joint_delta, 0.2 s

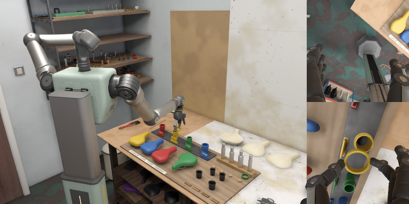R joints 33 5 17 62 7 -94 -12, 639 -367 128, 4 8 -100, 98 -19 2, 48, tips 0 -35 145, 23 78 145, 0 31 146, -23 86 142. L joints 149 44 -128 117 -79 38 -118, 451 263 537, 0 0 -100, 0 -100 0, 126, tips 0 76 145, 23 -74 147, 0 -74 147, -23 -74 147. Torso joints 870. Base. Camera -1139 -769 1059, 88 29 -36, 29 -95 -5

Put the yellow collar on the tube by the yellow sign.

R529489481448527534542485t500514497i500500500m500479494r500501500 L500500500501500500501500 B500500500
